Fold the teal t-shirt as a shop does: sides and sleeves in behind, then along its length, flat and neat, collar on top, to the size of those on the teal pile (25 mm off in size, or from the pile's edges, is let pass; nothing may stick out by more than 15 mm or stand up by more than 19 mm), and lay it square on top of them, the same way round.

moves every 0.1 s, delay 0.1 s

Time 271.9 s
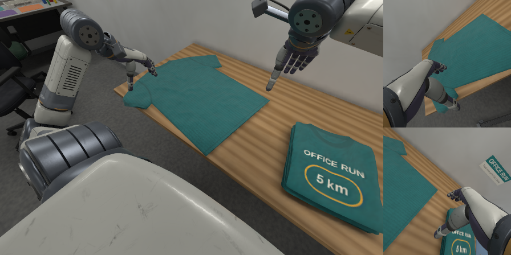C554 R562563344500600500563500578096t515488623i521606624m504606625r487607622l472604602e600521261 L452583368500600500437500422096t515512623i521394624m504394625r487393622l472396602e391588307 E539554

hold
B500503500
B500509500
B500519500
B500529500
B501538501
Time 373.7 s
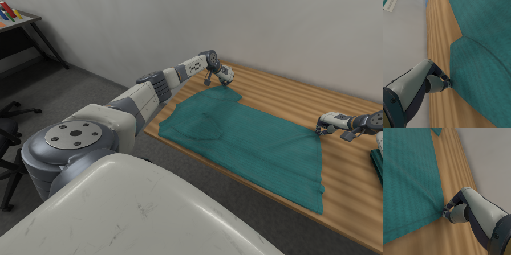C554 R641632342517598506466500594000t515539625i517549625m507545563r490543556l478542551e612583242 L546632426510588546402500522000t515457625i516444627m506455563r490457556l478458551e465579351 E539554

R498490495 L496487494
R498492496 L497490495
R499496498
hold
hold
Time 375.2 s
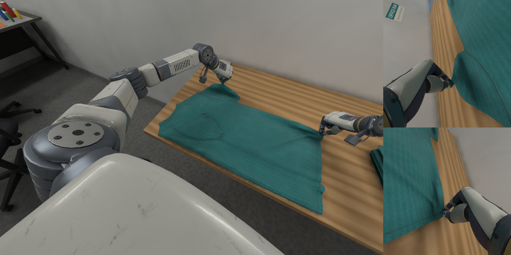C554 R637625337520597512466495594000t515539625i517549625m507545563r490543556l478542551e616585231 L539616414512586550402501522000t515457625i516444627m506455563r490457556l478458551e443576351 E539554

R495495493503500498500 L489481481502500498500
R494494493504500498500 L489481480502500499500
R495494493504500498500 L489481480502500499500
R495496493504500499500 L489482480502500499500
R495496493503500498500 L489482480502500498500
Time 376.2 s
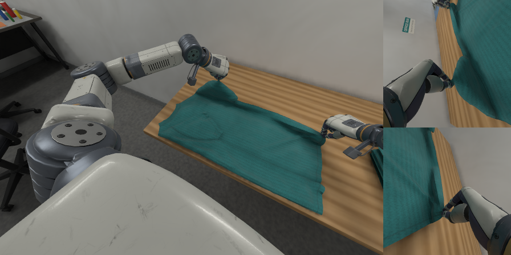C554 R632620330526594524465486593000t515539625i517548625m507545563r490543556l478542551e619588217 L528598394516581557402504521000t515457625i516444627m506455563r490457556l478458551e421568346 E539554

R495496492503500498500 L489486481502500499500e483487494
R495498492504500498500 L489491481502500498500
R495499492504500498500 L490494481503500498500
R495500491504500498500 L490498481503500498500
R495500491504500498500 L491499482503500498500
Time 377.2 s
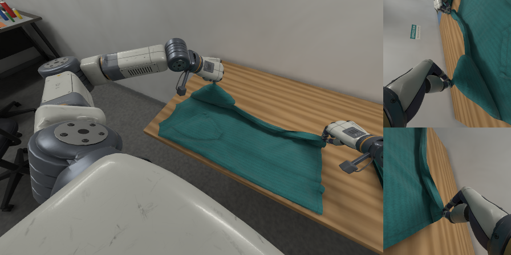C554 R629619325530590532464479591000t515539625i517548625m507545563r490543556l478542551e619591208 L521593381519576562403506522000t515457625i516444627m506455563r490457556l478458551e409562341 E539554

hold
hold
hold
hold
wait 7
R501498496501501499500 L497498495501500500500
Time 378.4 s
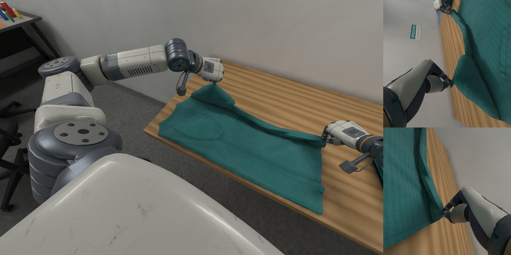C554 R629619325530590532464479591000t515539625i517548625m507545563r490543556l478542551e619591208 L521593382519576562403506522000t515457625i516444627m506455563r490457556l478458551e410562341 E539554

R502497492503500498500 L495497491502500499500
R502496489504500498500 L493498487503500499500
R501497489504500498500 L492500487503500499500
R500500491503500498500 L492506486503501499500
R498503493503500498500 L491511486503502499500
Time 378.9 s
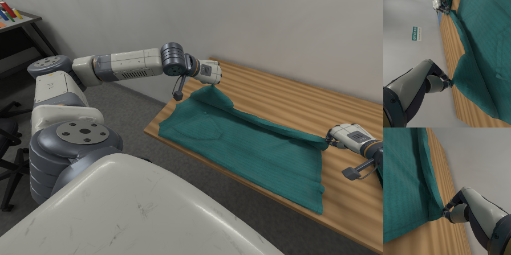C554 R629618321533587537464476590000t515539625i517548625m507545563r490543556l478542551e619591201 L518593376520573566403507522000t515457625i516444627m506455563r490457556l478458551e405560338 E539554

R498505494503500498500 L491516485503502499500
R497506493504500498500 L491518484503502499500
R497507493504500498500 L491519483504502499500
R497507493504500498500 L491519483504503499500
R497507494504500498500 L491519484504502499500
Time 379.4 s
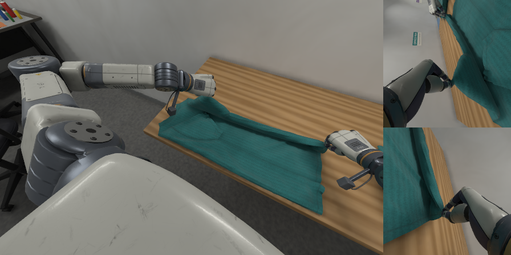C554 R628620318536583542463471588000t515539625i517548625m507545563r490543556l478542551e618593196 L514602368524568569404507526000t515457625i516444627m506455563r490457556l478458551e399557333 E539554

R497507493504500498500 L491519484503502499500
R496507494504500499500 L491519484503502499500
R497507494504500499500 L491519484504502499500
R497507494503500498500 L491519484504502499500
R497507493503500498500 L491519484504503499500
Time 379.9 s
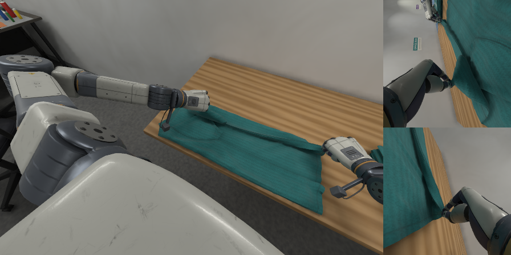C554 R627624315538579548462467586000t515539625i517548625m507545563r490543556l478542551e616595190 L510611360528563572405507530000t515457625i516444627m506455563r490457556l478458551e396555330 E539554

R497507493504500498500 L491519484504503499500
R497507493504501498500 L491519484504502499500
R497507494504501498500 L491519484504502499500
R497507494504500498500 L491518485504502499500
R497507494504500498500 L491519484504502499500
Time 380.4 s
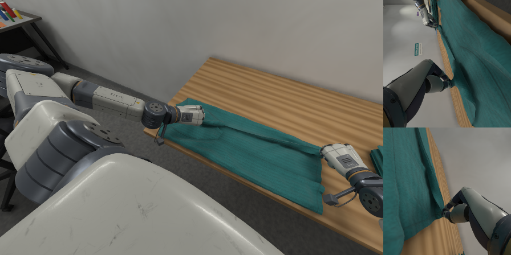C554 R625627312541574553461462584000t515539625i517548625m507545563r490543556l478542551e613598185 L505620352532558575406507534000t515457625i516444627m506455563r490457556l478458551e394555329 E539554

R497506494503500498500 L492517485504502499500
R498504496 L495512490
hold
hold
L500500500
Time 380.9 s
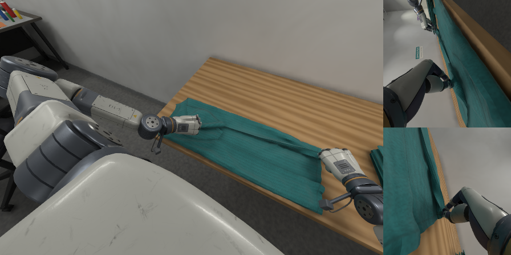C554 R624629310543572555460461583000t515539625i517548625m507545563r490543556l478542551e611600183 L503625348534555577407506536000t515457625i516444627m506455563r490457556l478458551e394556328 E539554

hold
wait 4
R499502497 L497503496
R497503495 L495506492
R497504493 L494508490
R497504493 L495508490
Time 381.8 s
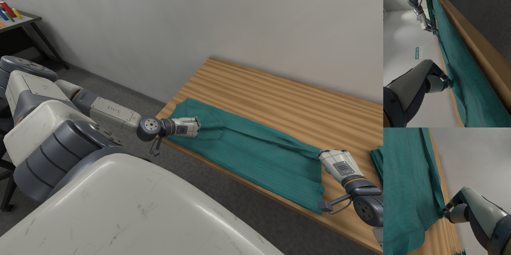C554 R624630309543572554460461583000t515539625i517548625m507545563r490543556l478542551e610600181 L502627346533555577407506536000t515457625i516444627m506455563r490457556l478458551e394556328 E539554

R497504493 L495508490
R497504494t506540478i508465476 L495508490i509543474
R498502496t504529486i505476486m500500502r500499502l500499501 L496505494t503471486i506532484m500500502r500501502l500501501
R499501497t501504497i500500498m500499507r500498506l501498505 L498503497t501498496i501506496m500502506r500501504l501501502
Rt500486500i498519501m499500508r500497507l500499506 L499501499t500515499i499489499m500501508r500503507l501502507
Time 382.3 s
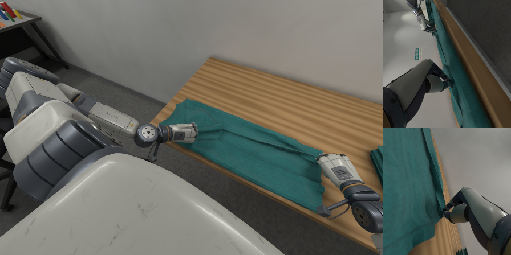C554 R622631306543572555460461583000t514538625i517549624m507544566r490542558l478541552e609600179 L500630342534555577407506536000t515458625i516444627m506455565r490458558l478459552e394557328 E539554

R501500499t501485500i498523501r500499507l501499507 L499500499t500520499i499486499m500501509r500502507
R501500499t501484499i498522500m500500505 Lt500520499i499484499r500501505l500501505
R500500498t500494500i499509500r500501503l501499503 L499500498t500509500i500493500r500500502
Rt500499500i500501500r500500502 Lt500501500i500499500r500500502l500500501
R500500499i500497500 L499500499l500500501
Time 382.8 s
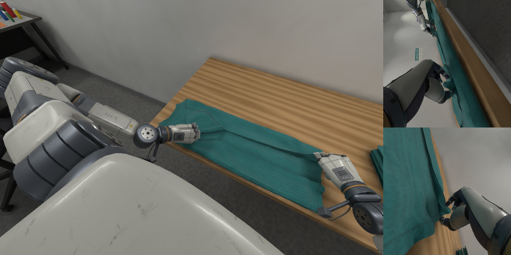C554 R623631305543572554460461583020t515523624i515572625m507544574r490541566l479539560e609600178 L499630342534555576407506536019t515477624i515429625m506456574r490460565l478461559e394557328 E539554

R501500499 L499500499
Rt500501500
R500500499 L500500499
R500499498 L499499499500501500500
R500495495497500501500 L495495498498505501500
